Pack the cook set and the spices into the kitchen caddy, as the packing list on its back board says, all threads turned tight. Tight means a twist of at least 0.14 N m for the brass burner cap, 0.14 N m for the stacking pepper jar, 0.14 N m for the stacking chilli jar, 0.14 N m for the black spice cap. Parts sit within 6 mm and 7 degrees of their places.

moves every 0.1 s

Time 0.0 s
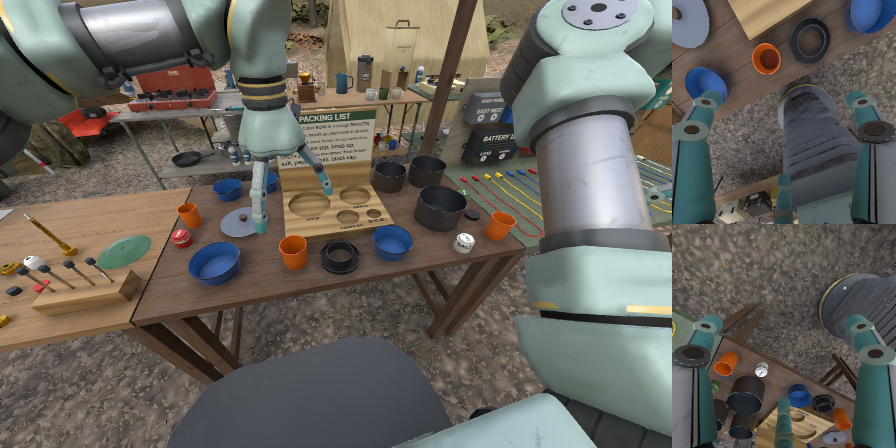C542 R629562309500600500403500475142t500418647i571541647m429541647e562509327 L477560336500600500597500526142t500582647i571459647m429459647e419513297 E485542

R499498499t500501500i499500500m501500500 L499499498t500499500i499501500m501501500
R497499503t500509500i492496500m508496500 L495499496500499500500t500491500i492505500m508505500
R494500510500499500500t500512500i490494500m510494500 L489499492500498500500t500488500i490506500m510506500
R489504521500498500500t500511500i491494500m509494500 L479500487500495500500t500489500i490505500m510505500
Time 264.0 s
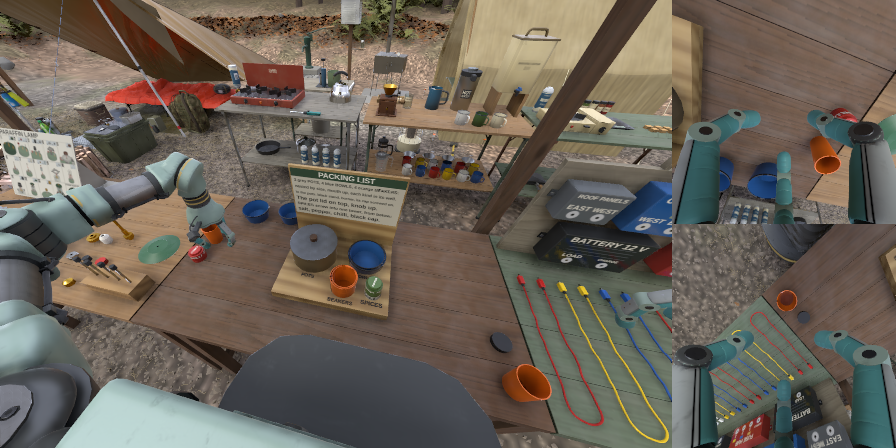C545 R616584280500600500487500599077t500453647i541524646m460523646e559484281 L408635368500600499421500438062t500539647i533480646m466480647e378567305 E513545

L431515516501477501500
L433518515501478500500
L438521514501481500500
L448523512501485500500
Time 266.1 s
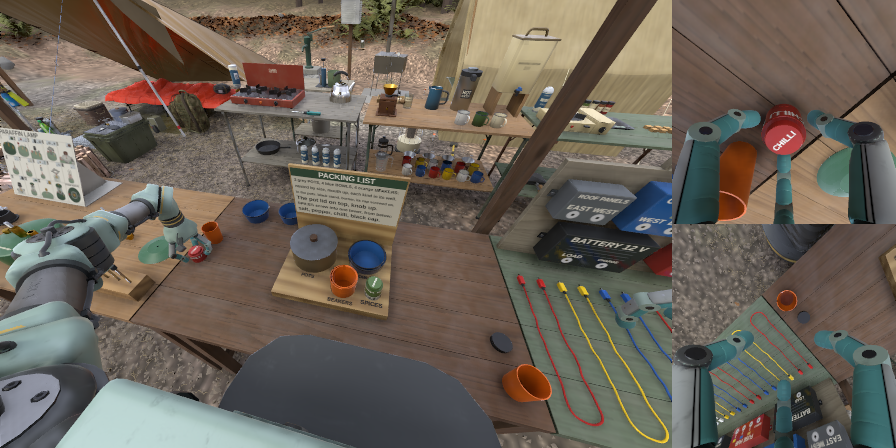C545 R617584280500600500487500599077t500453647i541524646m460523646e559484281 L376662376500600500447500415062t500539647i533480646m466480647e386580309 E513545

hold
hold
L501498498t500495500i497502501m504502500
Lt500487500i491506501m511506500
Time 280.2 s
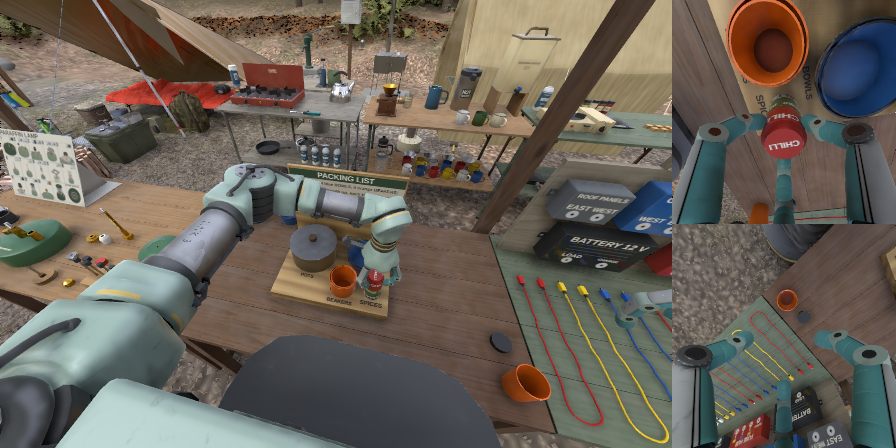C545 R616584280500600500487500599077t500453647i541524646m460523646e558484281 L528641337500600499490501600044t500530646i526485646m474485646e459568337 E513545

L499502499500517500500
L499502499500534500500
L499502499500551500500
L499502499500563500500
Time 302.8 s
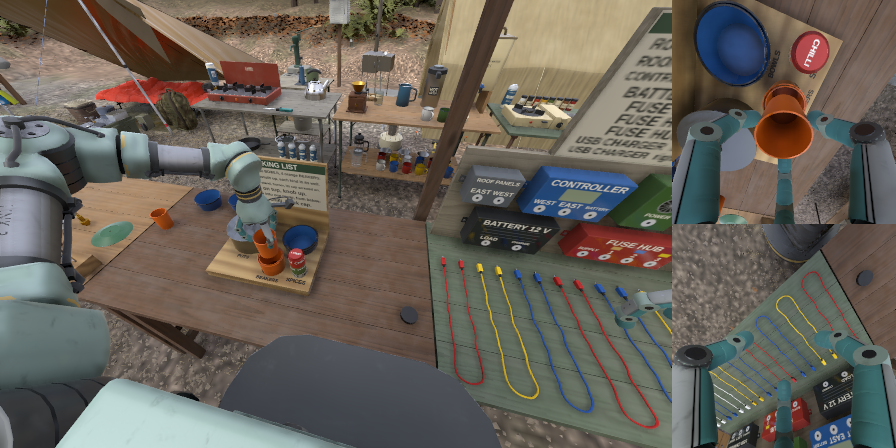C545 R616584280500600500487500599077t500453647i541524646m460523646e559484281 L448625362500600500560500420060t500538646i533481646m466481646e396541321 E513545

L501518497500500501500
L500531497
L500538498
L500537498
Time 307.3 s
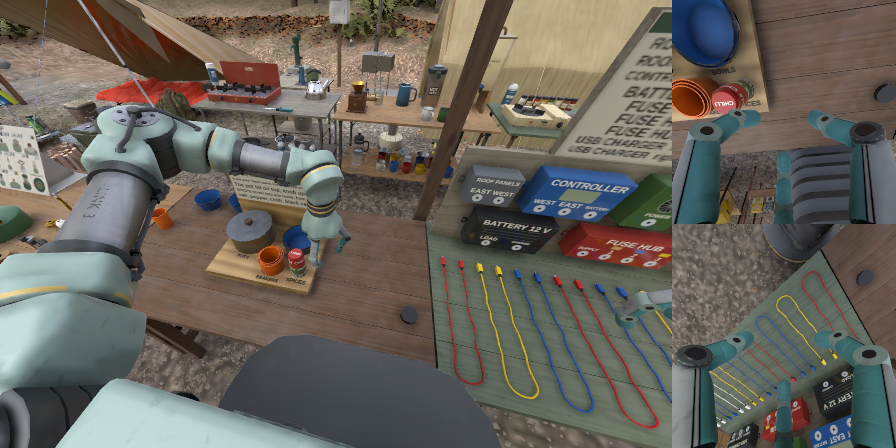C545 R616584280500600500487500599077t500453647i541524646m460523646e559484281 L495621344500600500597501524061t500539646i534481647m467480647e426542335 E513545

L553504479500456499500
L553506480500456500500
L553509479500457500500
L553511479500457500500
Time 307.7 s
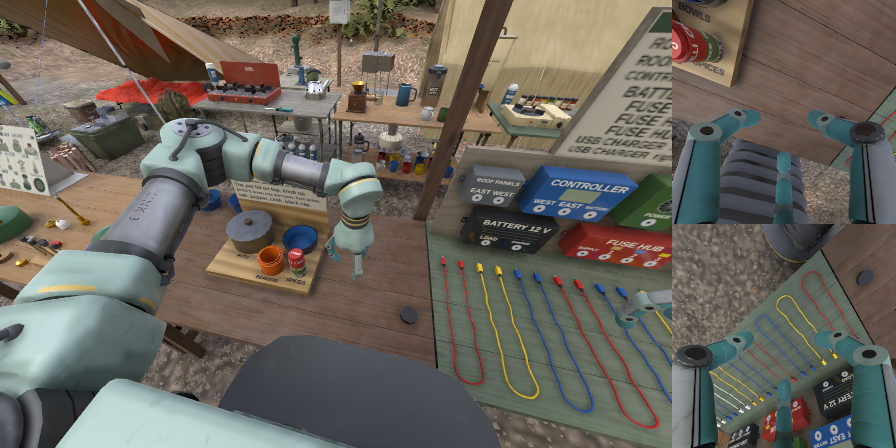C545 R616584280500600500487500599077t500453647i541524646m460523646e559484281 L513624337500600499573501569062t500539646i534481647m467480647e443548339 E513545

L552513479501458500500
L552516479501458500500
L552519479501459500500
L552523479500460499500
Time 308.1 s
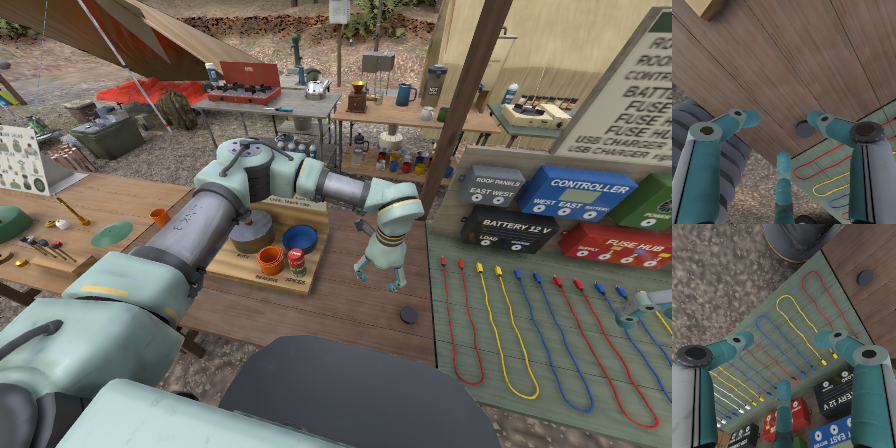C545 R616584280500600500487500599077t500453647i541524646m460523646e558484281 L531630330499600500531500595062t500539646i534481647m467480647e461556338 E513545

L551527480500461499500
L548532481500464499500
L544535482501467500500
L536537485501473500500
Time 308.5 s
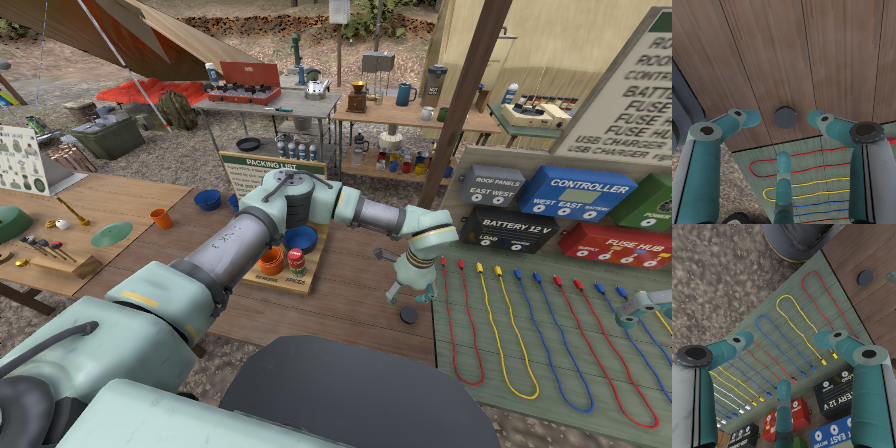C545 R616584280500600500487500599077t500453647i541524646m460523646e558484281 L546640325500600499494501600062t500539646i534481647m467480647e477568333 E513545

L527535488501478500500
L518530492501484499500
L511523495500489499500
L505514497
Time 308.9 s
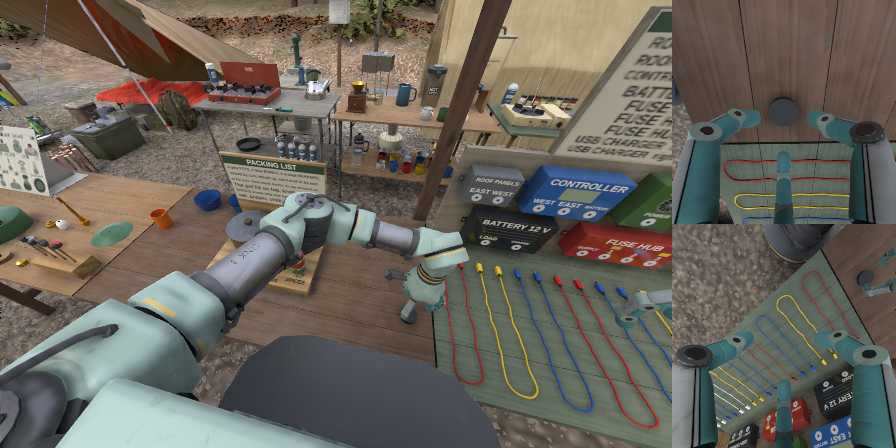C545 R616584280500600500487500599077t500453647i541524646m460523646e558484281 L554652322499600500471500596062t500539646i534481647m467480647e486577328 E513545

hold
hold
hold
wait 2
L498498500
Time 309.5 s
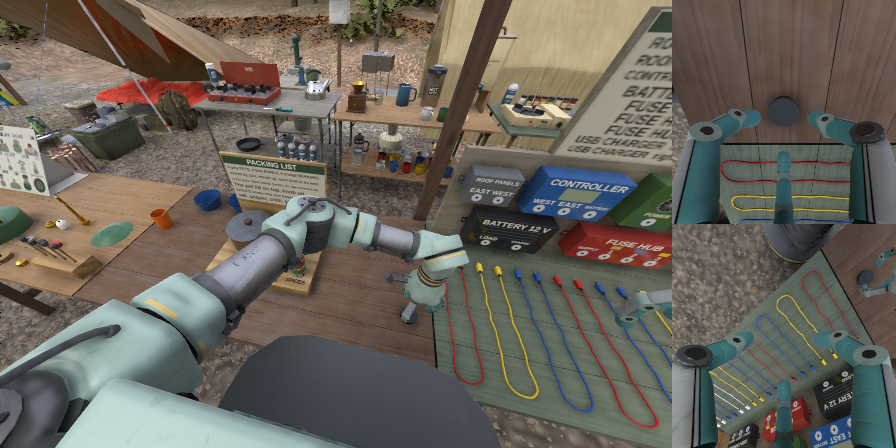C545 R616584280500600500487500599077t500453647i541524646m460523646e558484281 L555653322500600500470500596062t500539646i534481647m467480647e486578327 E513545

L497498500
hold
hold
L498499499
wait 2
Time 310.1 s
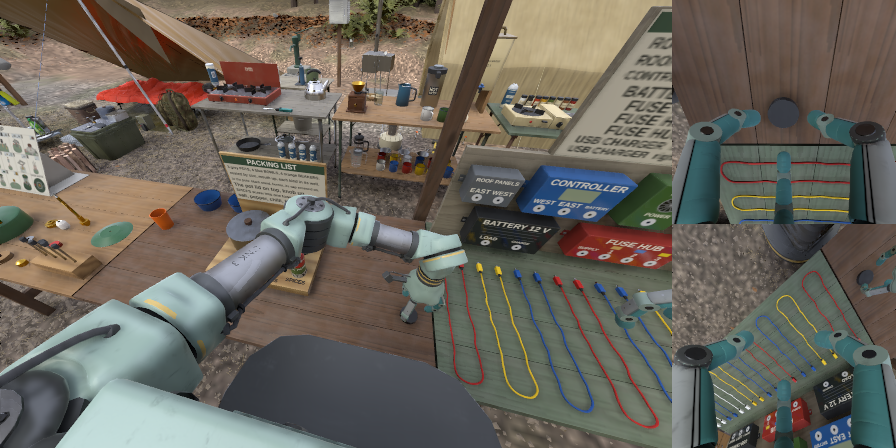C545 R616584280500600500487500599077t500453647i541524646m460523646e558484281 L554653322500600500471500596062t500539646i534481647m467480647e486578328 E513545

L499505499501500500500
L499512498
L499520498
L498525499
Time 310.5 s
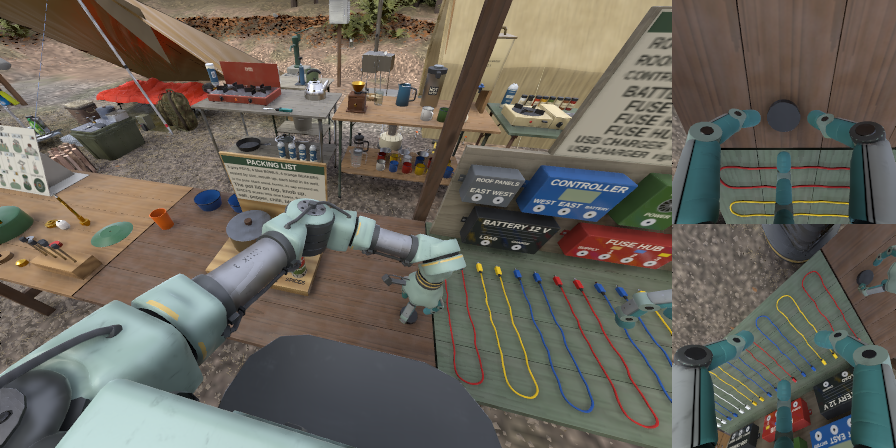C545 R616584280500600500487500599077t500453647i541524646m460523646e558484281 L554657322500600500471500596062t500539646i534481647m467480647e486581327 E513545

L498525499
L499522499
L499516499
L499511499
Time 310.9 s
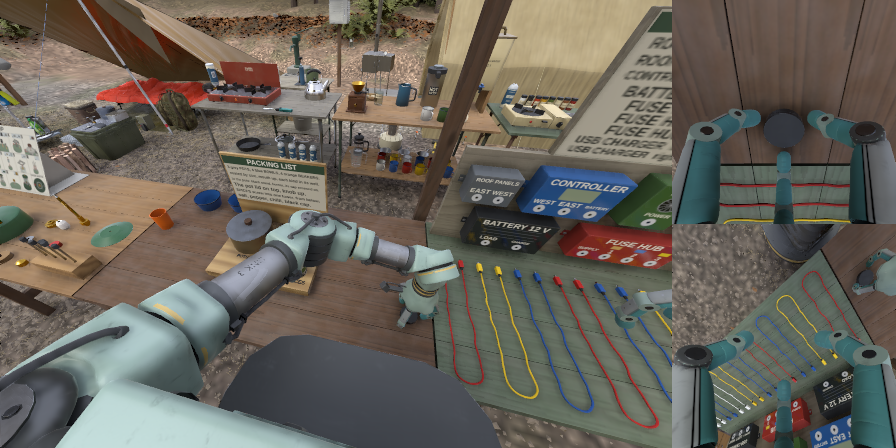C545 R616584280500600500487500599077t500453647i541524646m460523646e558484281 L554664321500600500470500596062t500539646i534481647m467480647e487586325 E513545

L499506499
hold
hold
Lt500492500i493504500m507504500
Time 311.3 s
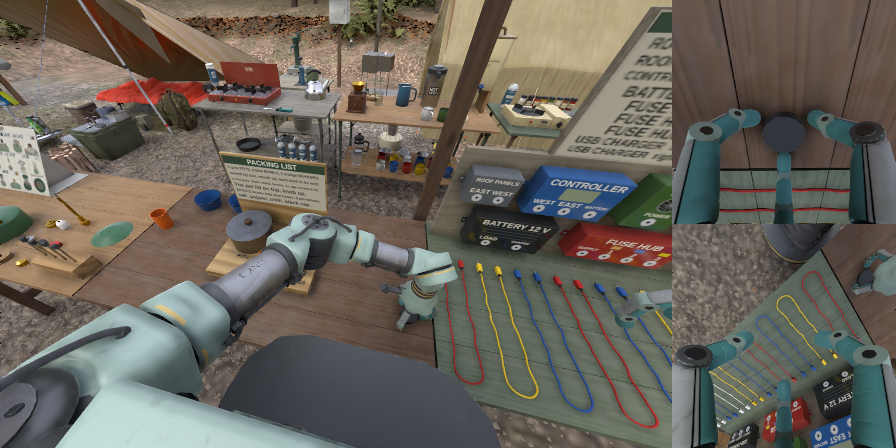C545 R616584280500600500487500599077t500453647i541524646m460523646e558484281 L554666322500600500471500596061t500538646i534481647m467481646e487587324 E513545

Lt500489500i490506500m510506500
Lt500489500i490506500m510506500
Lt500499500i498501500m502501500
Lt500497499i495502498m505503498
Lt500493497i491505496m509506496
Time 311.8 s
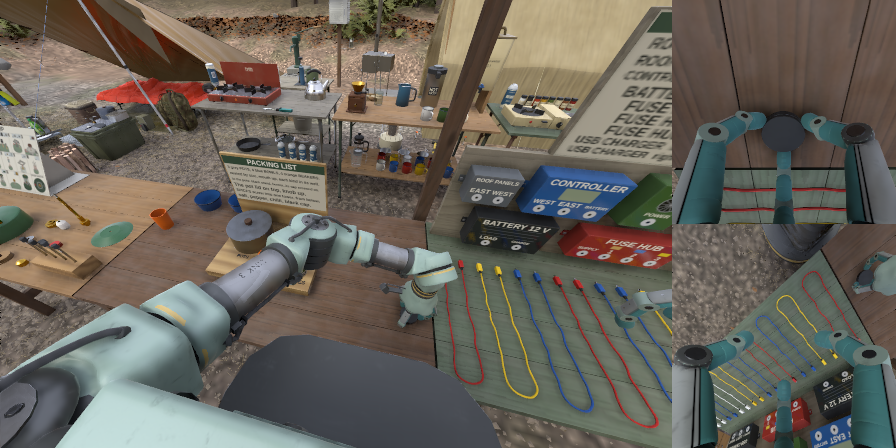C545 R616584280500600500487500599077t500453647i541524646m460523646e558484282 L554666322500600500471500596047t500531647i528484647m472484647e487587324 E513545

Lt500492497i489506496m511506496
hold
Li491505497
Lm510506497
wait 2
L498493500
L497486500500499500500
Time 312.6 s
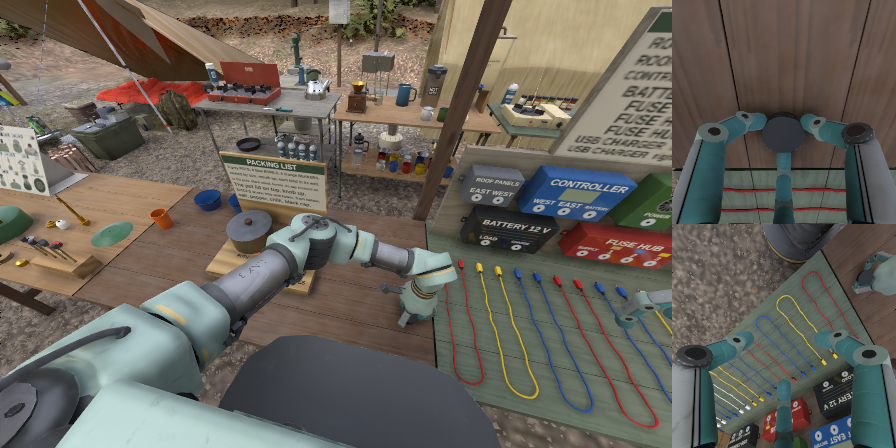C545 R616584280500600500487500599077t500453647i541524646m460523646e558484281 L554666322500600500471500596045t500530646i527485646m473484646e487587324 E513545

L494474501500496500500
L488464503500492500500
L476457509500487500500
L464454513500482500500
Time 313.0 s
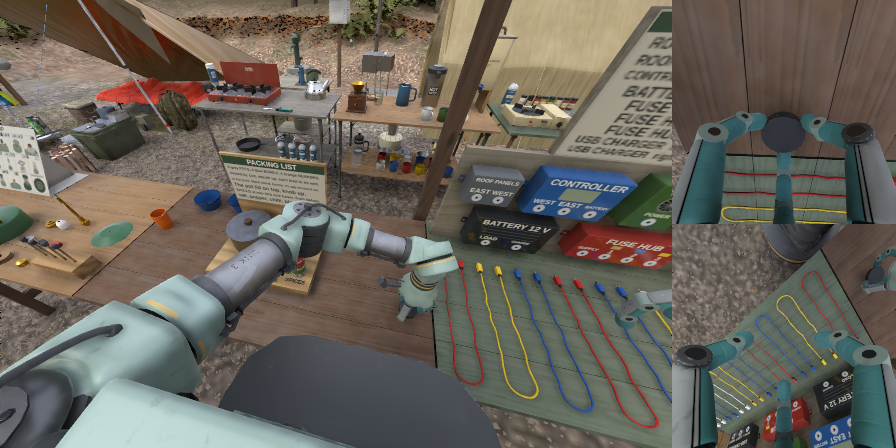C545 R616584280500600500487500599077t500453647i541524646m460523646e558484281 L551656323500600500463500593045t500530646i527485646m473484646e482581329 E513545

L452456518500477500500
L446460521500473500500
L441466522500470500500
L440470523500469500500m509507497
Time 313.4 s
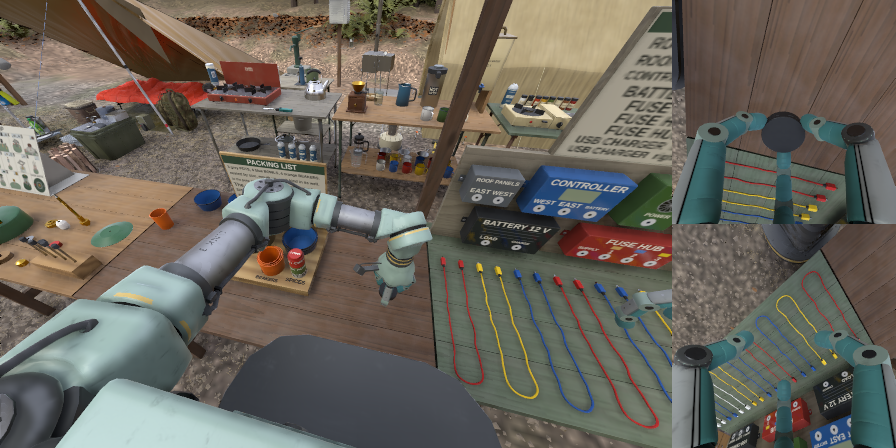C545 R616584280500600500487500599077t500453647i541524646m460523646e558484281 L534642330500600501437500578045t500530646i527485646m473484646e464573336 E513545

L439473523500468500500
L439476523499468501500
L438479523499467501500
L437482524500467501500
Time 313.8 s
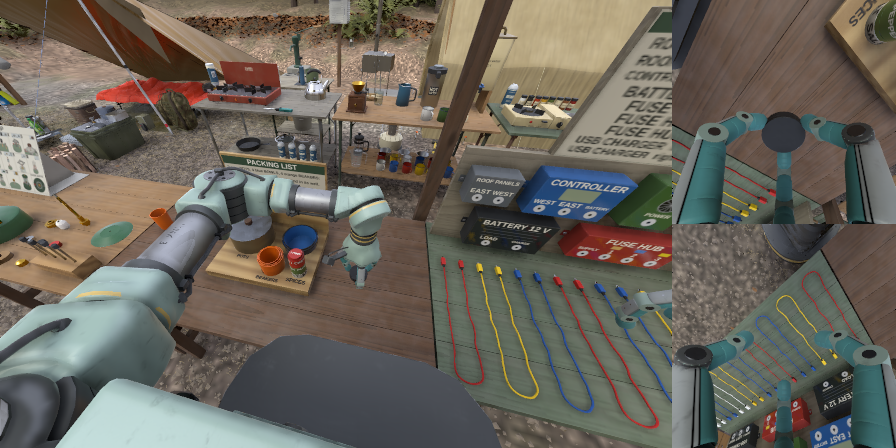C545 R616584280500600500487500599077t500453647i541524646m460523646e559484281 L513634338500600500413500549045t500530646i527485646m473485646e443570338 E513545

L436484525500468500500
L435486525500469500500
L435489525500472500500
L436492524500474500500
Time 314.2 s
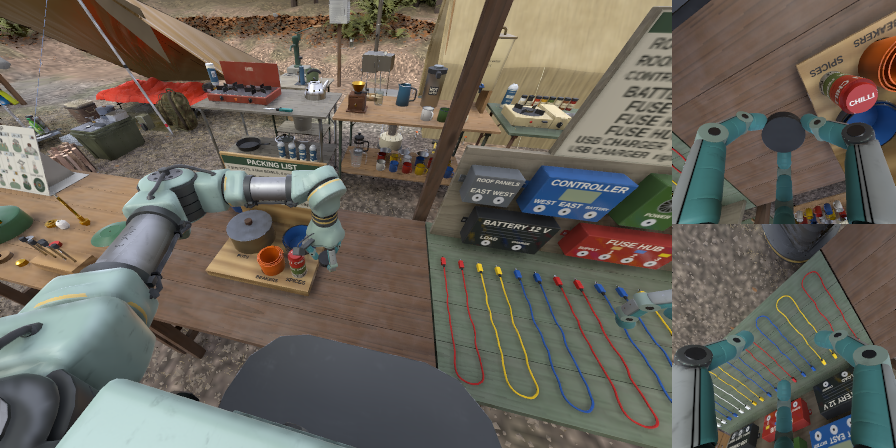C545 R616584280500600500487500599077t500453647i541524646m460523646e559484281 L494630346500600500402500517045t500530646i527485646m473485646e422568334 E513545

L442497521500478500500
L450500518500483501500
L462504514500488501500
L474506510500493501500
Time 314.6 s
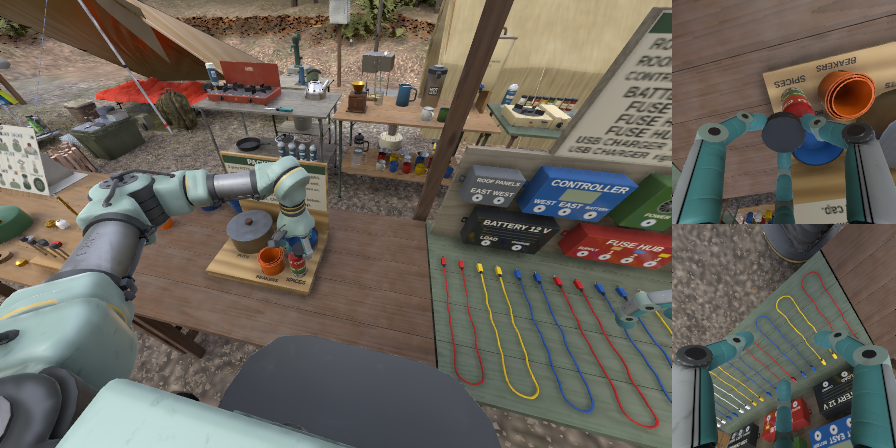C545 R616584280500600500487500599077t500453647i541524646m460523646e559484281 L474629354500600500400500491045t500530646i527485646m473485646e408567329 E513545

L486505505500496500500
hold
hold
L500498499
hold
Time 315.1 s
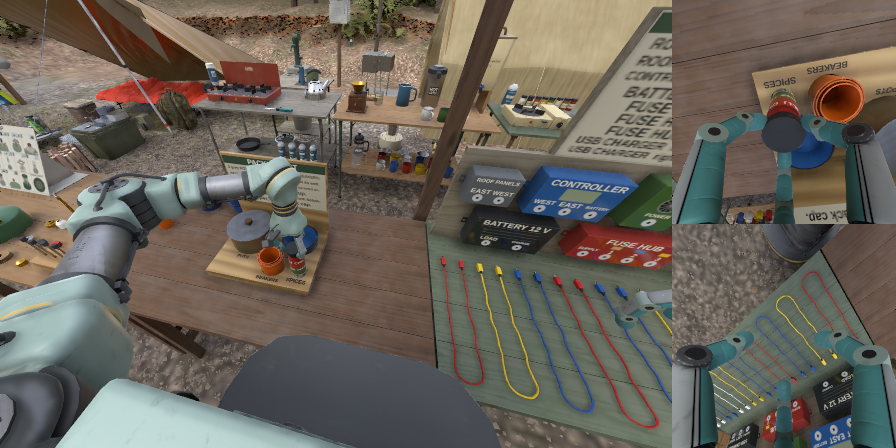C545 R616584280500600500487500599077t500453647i541524646m460523646e559484281 L470631356500600500401500487045t500530646i527485646m473485646e405568327 E513545

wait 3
L502499499
hold
L502499498
hold
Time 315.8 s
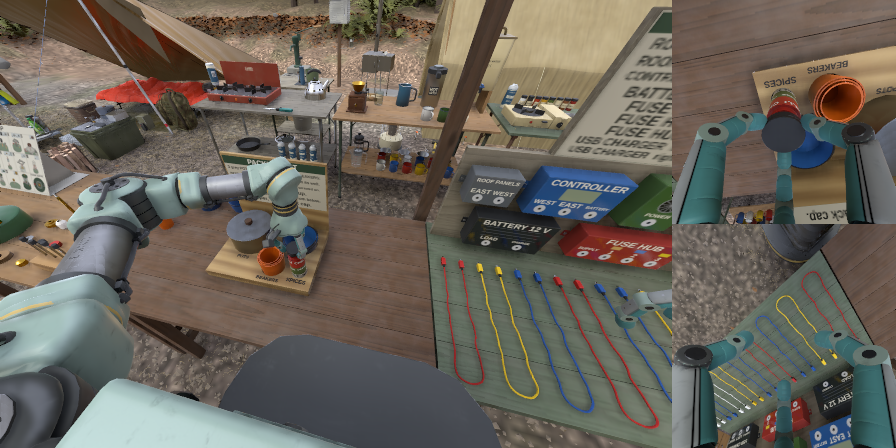C545 R616584280500600500487500599077t500453647i541524646m460523646e559484281 L470631356500600500401500487045t500530646i527485646m473485646e406568327 E513545

hold
hold
L501505499
L501511499
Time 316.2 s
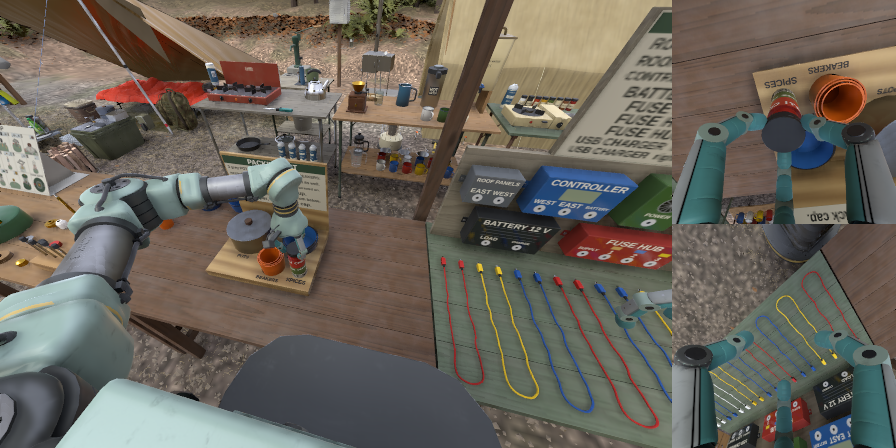C545 R616584280500600500487500599077t500453647i541524646m460523646e559484281 L470631356500600500401500487045t500530646i527485646m473485646e406568327 E513545

L501513499
L500511499
L500507499
L500504499
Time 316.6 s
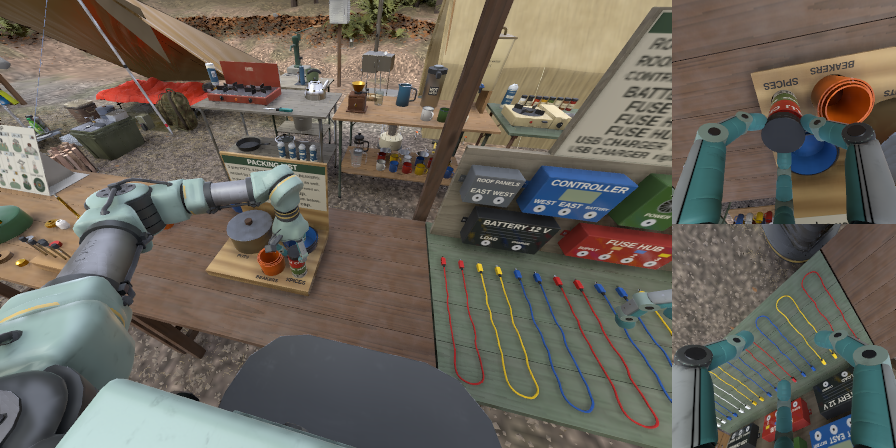C545 R616584280500600500487500599077t500453647i541524646m460523646e559484281 L471636356500600500401500487045t500529646i526485646m473485646e406571327 E513545

hold
hold
hold
L499503499500523500500t500489497i487509495m516510494
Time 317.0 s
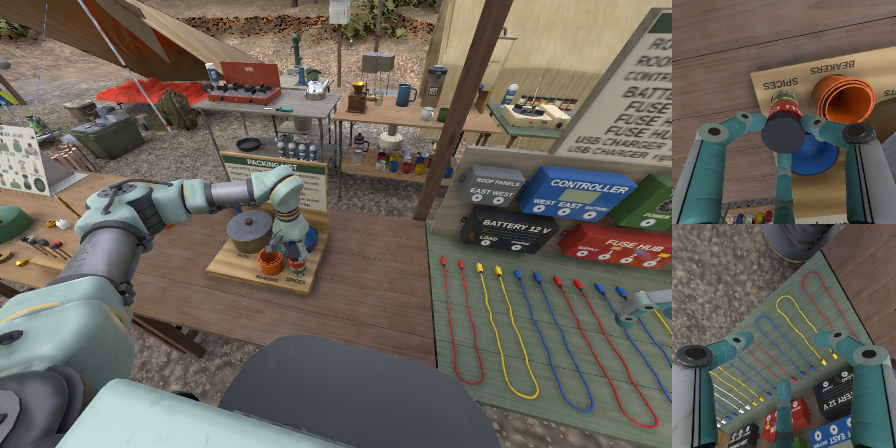C545 R616584280500600500487500599077t500453647i541524646m460523646e559484282 L471636356500600500401500488045t500529645i526485646m473485646e407571328 E513545

L499504499500546500500t500487495i484511493m518511492
L499504499500564500500t500486495
L500502499500569500500
L500501499500571500500m517509493
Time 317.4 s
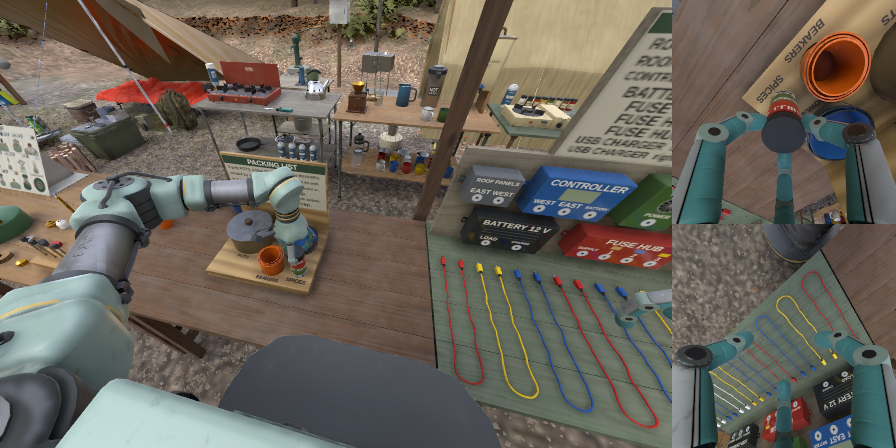C545 R616584280500600500487500599077t500453647i541524646m460523646e559484282 L471637356500600500417500556044t500530646i526485646m474486646e406568328 E513545

L500501499500571500500
L500501499500571501500
L500501499500571501500
L500501499500571500500
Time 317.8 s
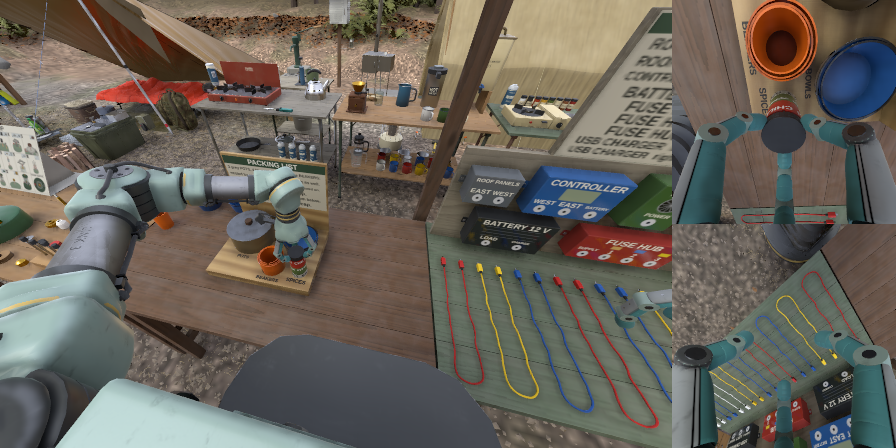C545 R616584280500600500487500599077t500453647i541524646m460523646e559484282 L471637356500600500485500599044t500530646i526485646m474486646e407563329 E513545

L500501499500571500500e506484504
L500501499500571500500
L500501499500571500500
L500502499500571500500t500485495i485512494
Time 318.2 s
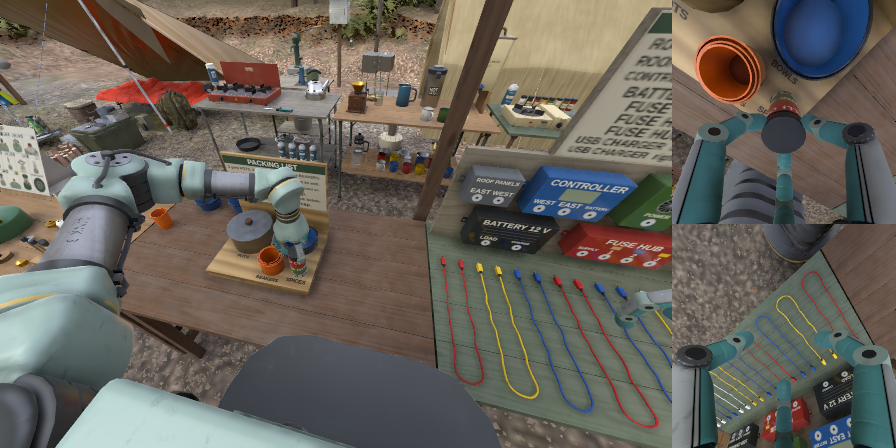C545 R616584280500600500487500599077t500453647i541524646m460523646e559484282 L471637356500600500555500584044t500530646i526485646m474486646e408557330 E513545

L500501499500571500500
L500501498500571501500
L500502498500571501500
L500501498499571500500
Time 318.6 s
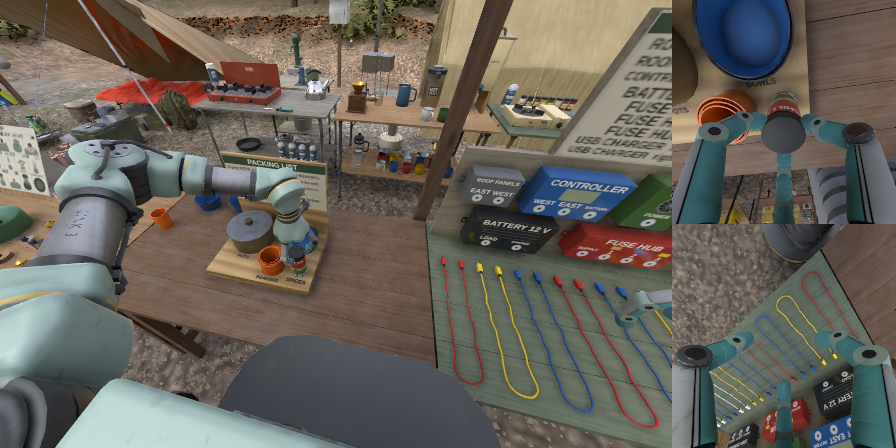C545 R616584280500600500487500599077t500453647i541524646m460523646e559484282 L471637356500600501600500506044t500530646i527486646m474485646e410553331 E513545

L500501498499571500500
L500501499499571500500
L500502498500572500500
L500501498500571500500
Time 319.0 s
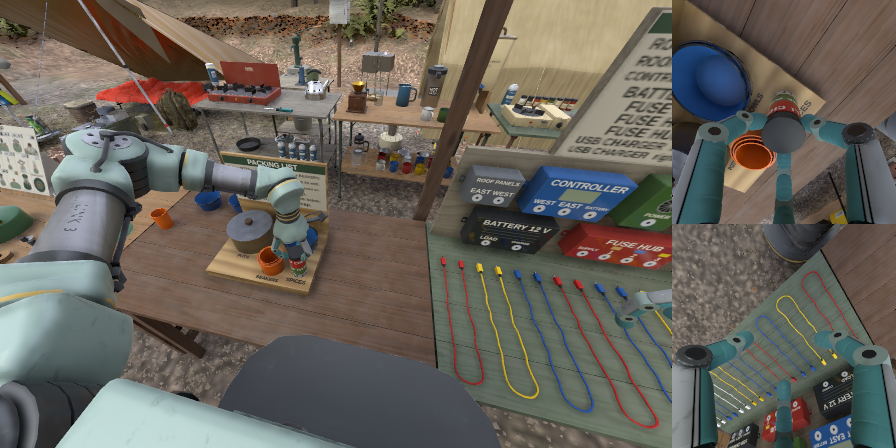C545 R616584280500600500487500599077t500453647i541524646m460523646e559484282 L471637356500600500571500430044t500530646i527486646m474485646e411549331 E513545

L500501498500571500500
L500501498500571501500
L500502498499571501500
L500502498499571501500
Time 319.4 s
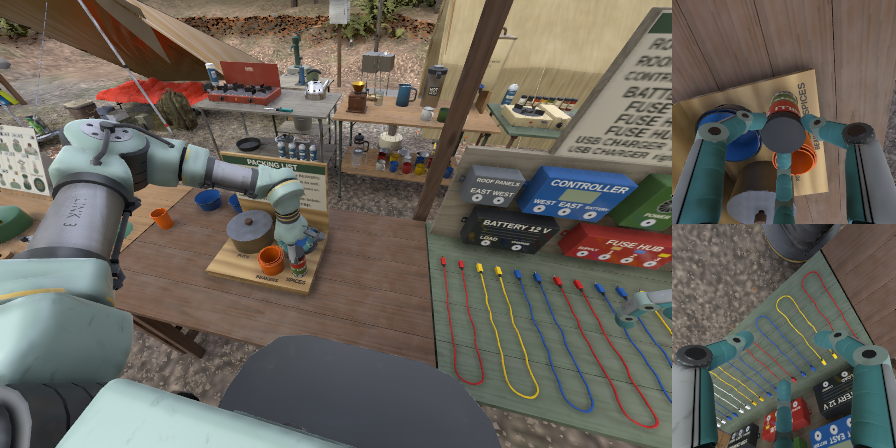C545 R616584280500600500487500599077t500453647i541524646m460523646e559484282 L471637356500600500496500400044t500530646i527486646m474485646e413546331 E513545

L499501498499568500500
L499501498500548500500
L499501498500526500500
hold
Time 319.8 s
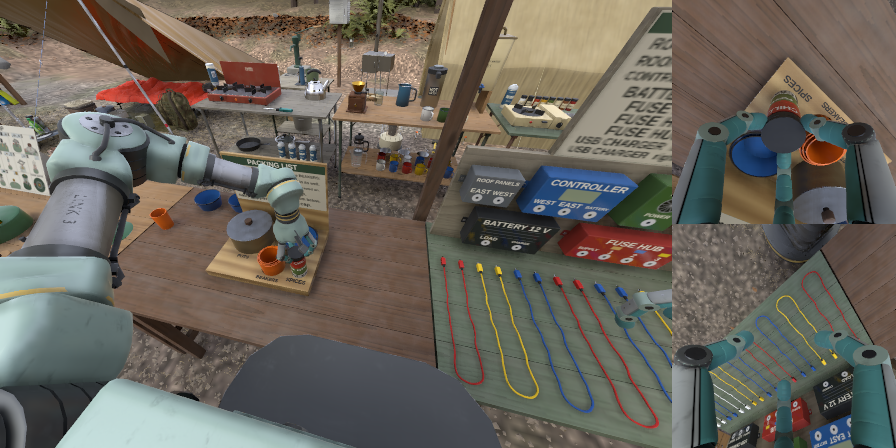C545 R616584280500600500487500599077t500453647i541524646m460523646e559484281 L470637356500600500448500414044t500530646i527486646m474485646e414543331 E513545

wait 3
L500500498t500492497i492506497m508506497
L500499498t500499500i499500500m501500500
L500498498t500502500i501499500m499499500
Lt500503500i502499500m498499500
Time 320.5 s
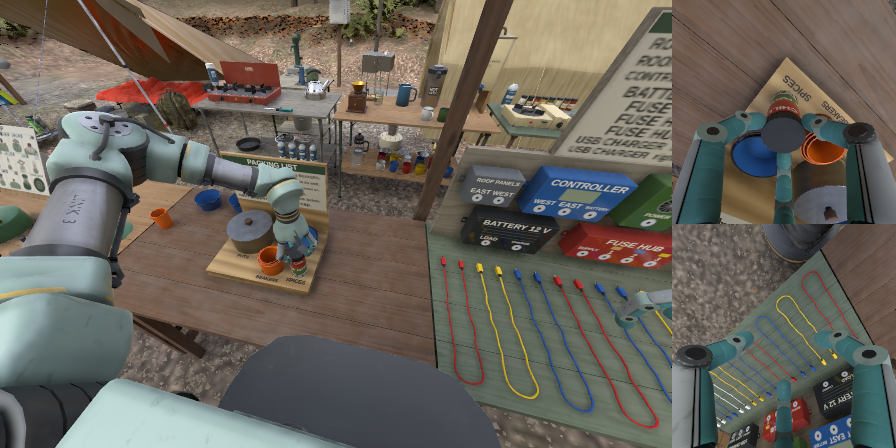C545 R616584280500600500487500599077t500453647i541524646m460523646e559484281 L471637356500600500446500416047t500531646i528484646m473484646e414543331 E513545

L500497499t500504500i503499500m497499500
L501496499500499500500i503499500m498499500
L501496499500493500500
L501497499500484500500t500501500i501499500m498499500
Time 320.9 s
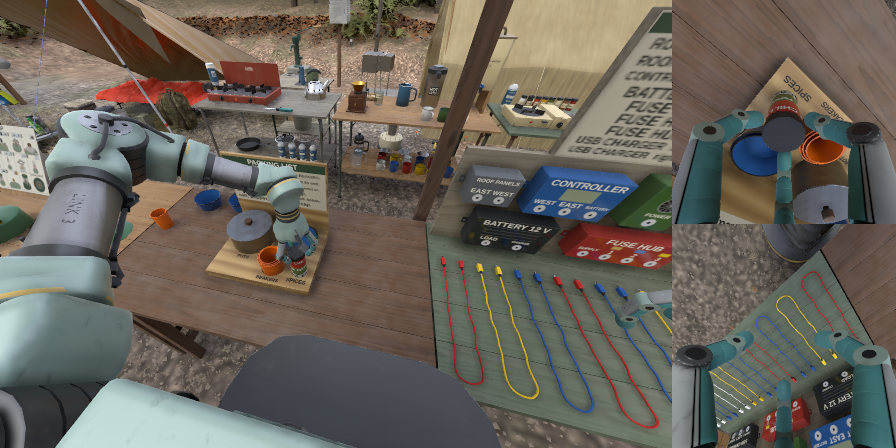C545 R616584280500600500487500599077t500453647i541524646m460523646e559484281 L471636356500600500450500414054t500535646i531483646m470483646e414543331 E513545

L500498499500465500500t500501500i501499500e502501501
L500499499500447500500t500502500
L500499499500434500500i501499500m499499500
L500499499500429500500
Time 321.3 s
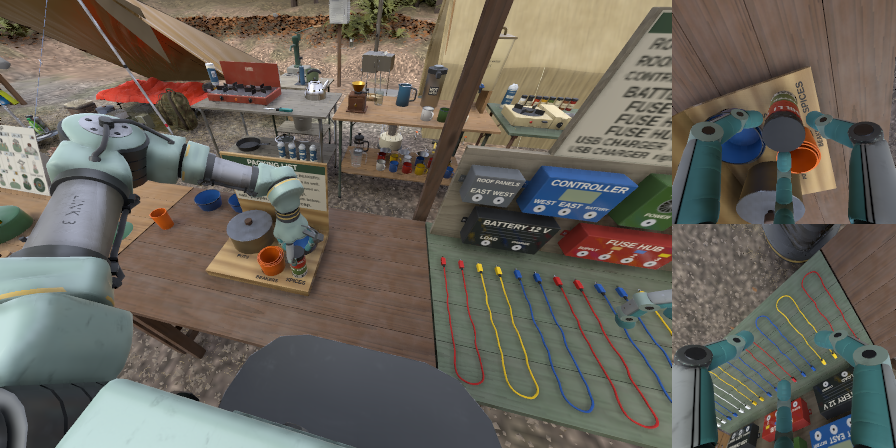C545 R616584280500600500487500599077t500453647i541524646m460523646e559484281 L471636356500600500498500400057t500537646i532482646m469482646e413544331 E513545

L500498499501428500500
L500498499501428500500
L500499499501428500500
L500499499500427500500
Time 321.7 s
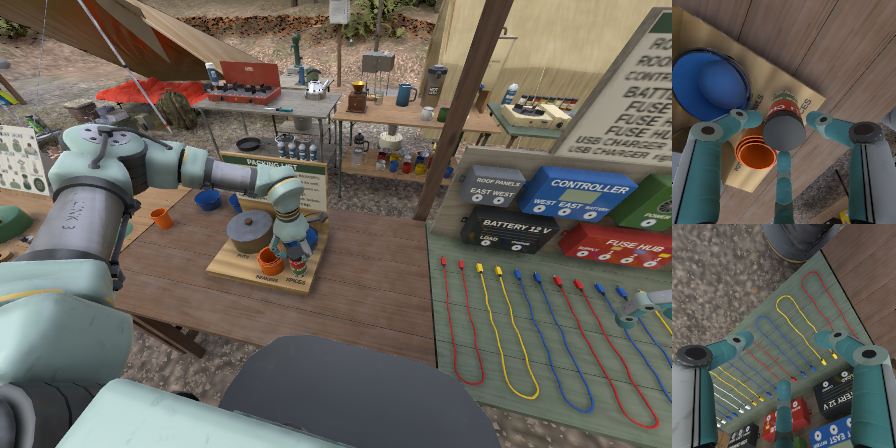C545 R616584280500600500487500599077t500453647i541524646m460523646e559484281 L471636356500600500581501441057t500537646i532482646m468482646e412547331 E513545

L500499498500427500500
L500498499500427500500
L500499499500428500500
L500499499501428500500
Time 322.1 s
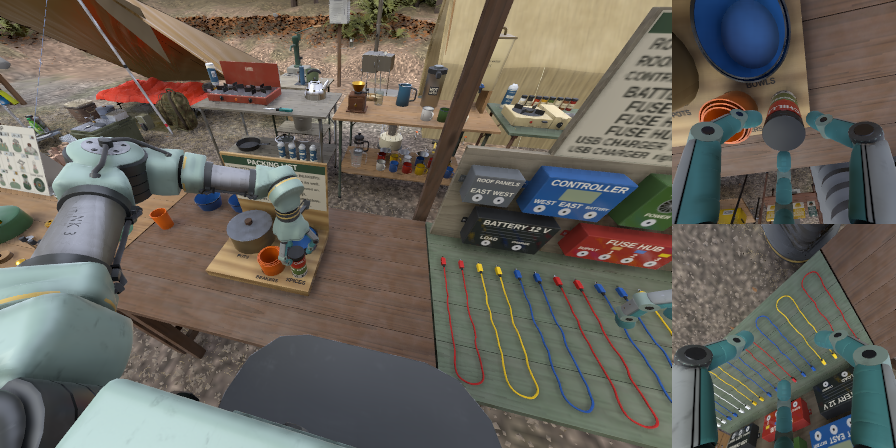C545 R616584280500600500487500599077t500453647i541524646m460523646e559484281 L471636356500600500599500512057t500537646i532482646m468482646e410552330 E513545

L500499498501428500500
L500498499501428500500
L500498499500427500500
L500499499500427500500t500497501i497501501m503502501
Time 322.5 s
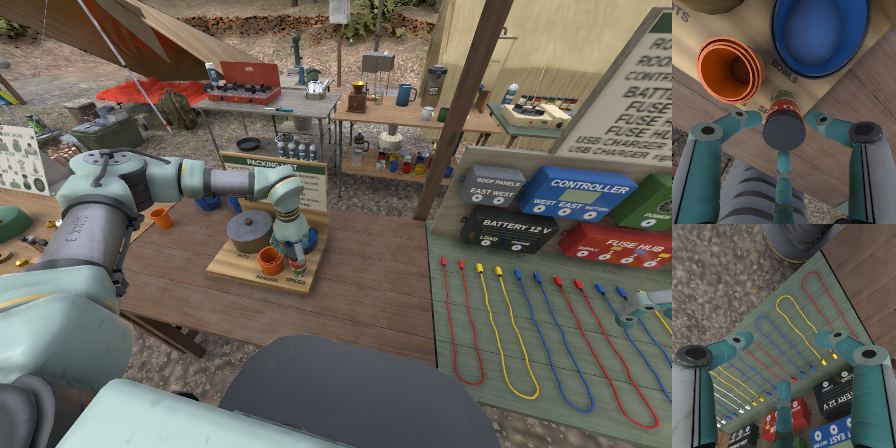C545 R616584280500600500487500599077t500453647i541524646m460523646e559484281 L471636356500600500556500583057t500537646i532482646m468482646e408556330 E513545

L500499499500427500500t500489501i490505501m509506501
L500499498501432500500t500489500m510506500
L500499499501452500500t500497499i496502499m504502499
L500499499500474500500t500494497i491505496m509506496
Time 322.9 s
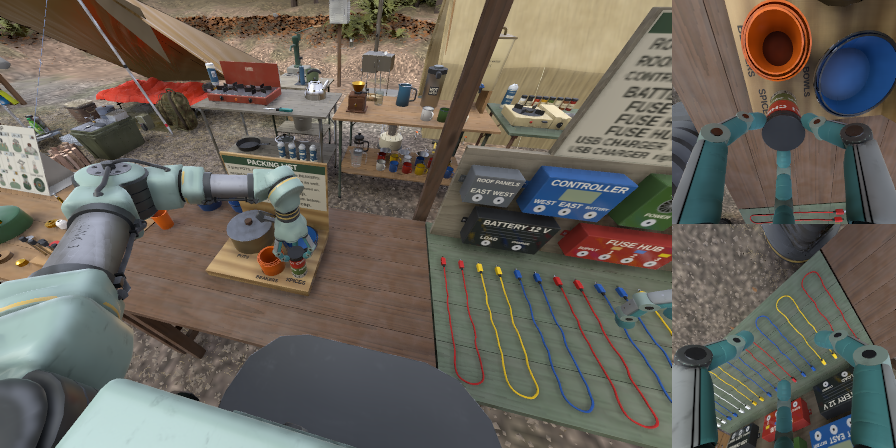C545 R616584280500600500487500599077t500453647i541524646m460523646e559484281 L471636356500600500481500598046t500531647i527484648m473484648e407561329 E513545

L500500499t500488495i484510492m516510492
L500500499500499500500t500485494i481511491m519511491
L501501499500507500500i482510492
L501502498500516500500m518511492
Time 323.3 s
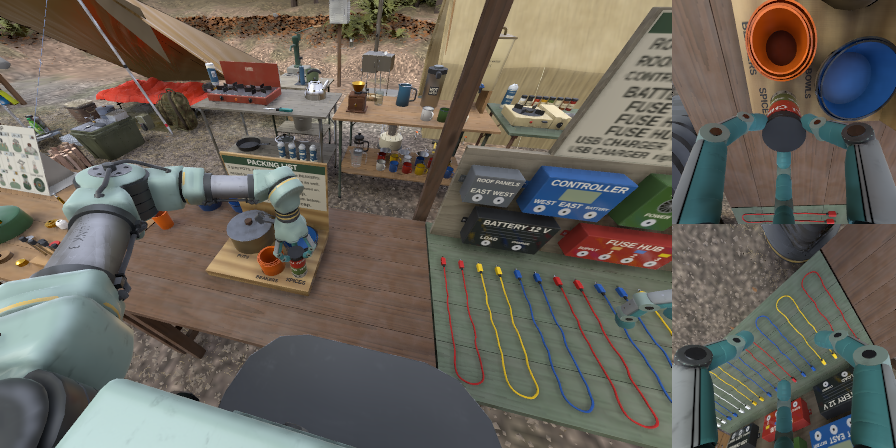C545 R616584280500600500487500599077t500453647i541524646m460523646e559484281 L471636356500600500478500597044t500530646i526485646m474485646e407562329 E513545

L501502498500535500500e505492503
L500502499500554500500
L500502499500567500500
L500502499500572500500
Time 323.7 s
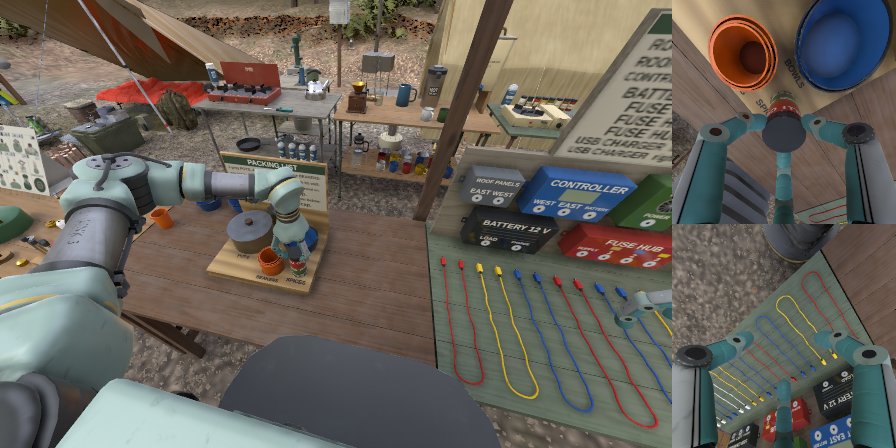C545 R616584280500600500487500599077t500453647i541524646m460523646e559484282 L471637356500600500537500593044t500530646i526485646m474485646e408558330 E513545

L500502498500573500500
L500502498500573500500
L500502498500573501500
L500502499500574501500
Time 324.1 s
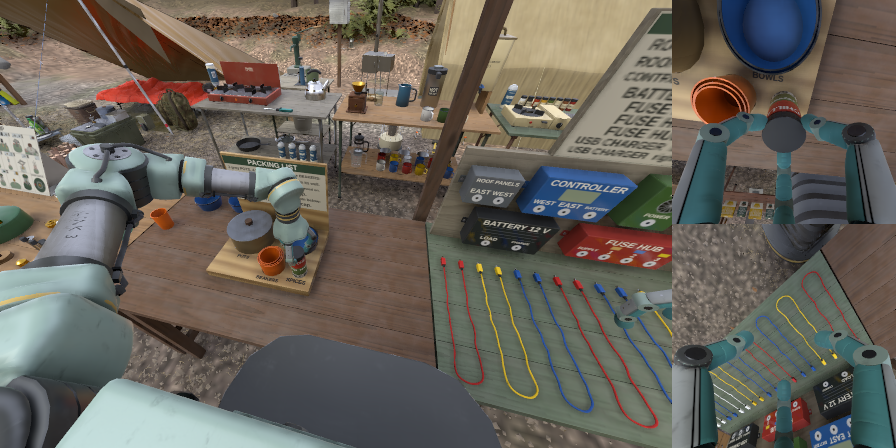C545 R616584280500600500487500599077t500453647i541524646m460523646e559484282 L471637356500600500594500533043t500530646i525485646m474485646e409554330 E513545

L500501499500574500500
L500502499499574500500
L500502498499573500500
L500502498500573500500
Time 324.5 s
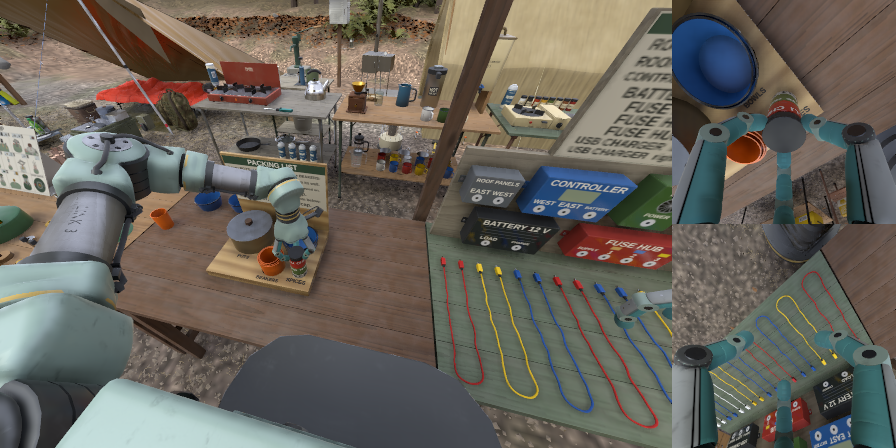C545 R616584280500600500487500599077t500453647i541524646m460523646e559484282 L471637356500600500592500460043t500530646i525485646m474485646e411550331 E513545

L500501498500573500500
L500502498500574500500
L500502498500574501500i484511493m518512492
L500502498500574501500
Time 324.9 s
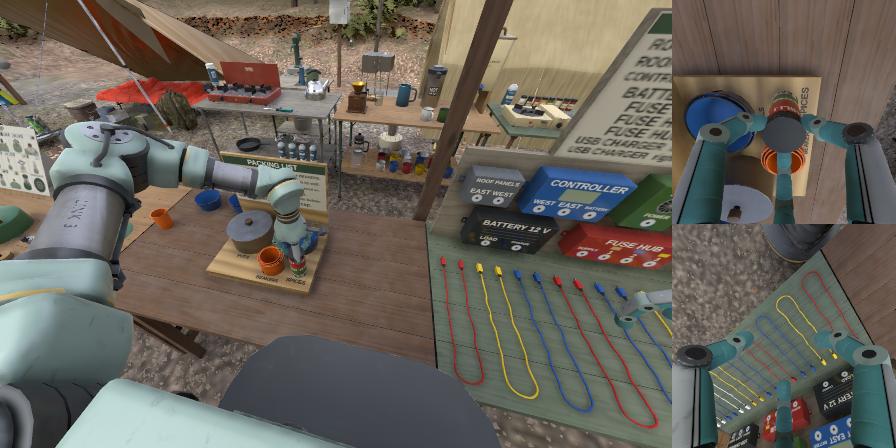C545 R616584280500600500487500599077t500453647i541524646m460523646e559484282 L471637356500600501519501402044t500530646i525485646m474485646e412546331 E513545

L500501498499574500500
L500501498499569500500
L500502499499549500500
L500501498500527500500
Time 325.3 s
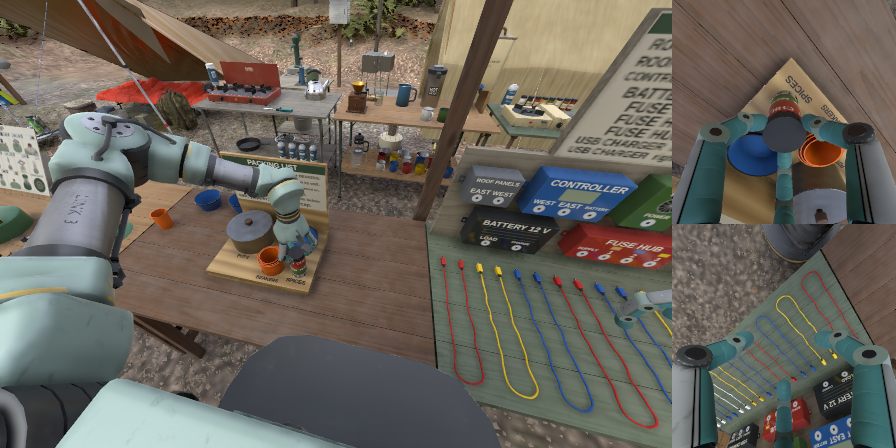C545 R616584280500600500487500599077t500453647i541524646m460523646e559484282 L471637356500600500454500411044t500530646i525485646m474486646e414544332 E513545

hold
hold
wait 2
L500500499t500493498i492505497m509506497
L500499498t500499500i499500500m501500500
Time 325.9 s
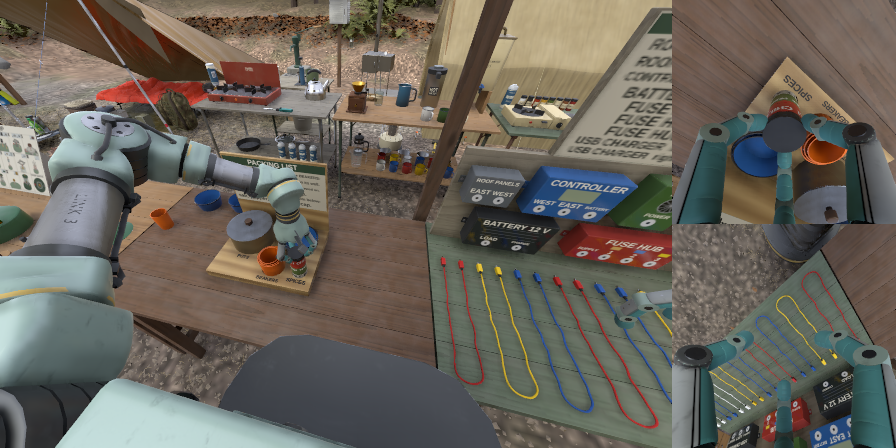C545 R616584280500600500487500599077t500453647i541524646m460523646e559484281 L471637356500600500446500416044t500530646i525485646m473486646e414543332 E513545

L500498498t500501500i501499500m499499500e504497501
Lt500502500i502499500m498499500
L500498499t500504500i503499500m497499500
L500497499500499500500t500504500i503499500m497499500
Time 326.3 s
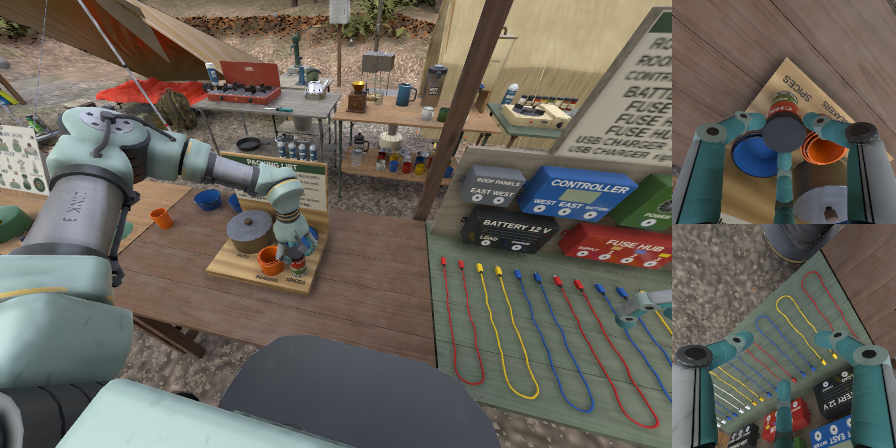C545 R616584280500600500487500599077t500453647i541524646m460523646e559484281 L471637356500600500446500416051t500534646i528484646m470484647e415542331 E513545

L500497499500493500500t500502500m498499500
L500498499500484500500t500501500i503499500m498498500
L500499499500465500500t500501500i502499500
L500499499500446500500i502499500
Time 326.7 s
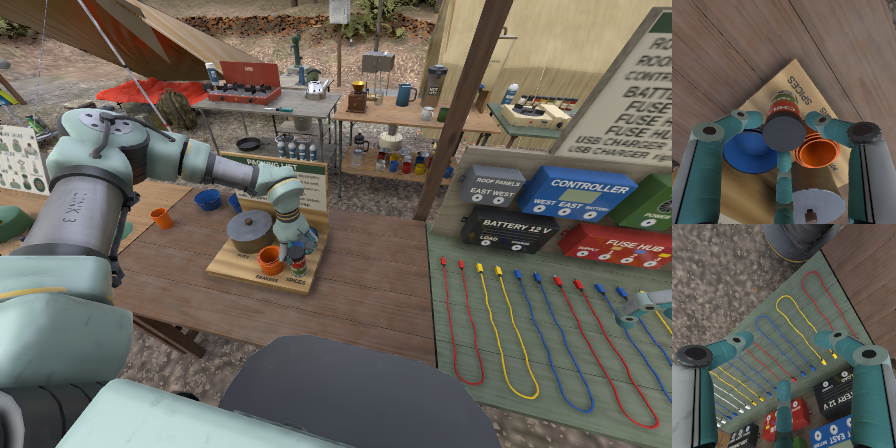C545 R616584280500600500487500599077t500453647i541524646m460523646e559484281 L471636356500600500462500408056t500536646i531482646m468482647e414542331 E513545

L500498499500433500500
L500499499501428500500
L500498499501426500500
L500499498500426500500
